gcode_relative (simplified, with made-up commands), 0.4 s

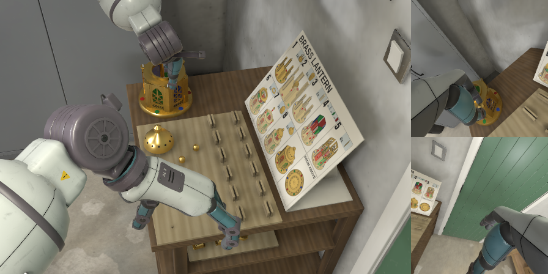R 491 -488 428, 0 -1 -100, 90 -44 0, 119, tips 21 -14 152, 30 130 154, 6 130 155. L 646 134 162, 1 0 -100, -29 -96 0, 3, tips 22 -42 153, 24 -76 155, 9 -55 81. Base. Camera 382 -878 1109, 22 62 -75, 95 -32 2

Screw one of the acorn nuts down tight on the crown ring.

T2 G91 G1 X-9.5 Y17.6 Z1.0 A-0.1 B0.0 C-1.4 S0.0
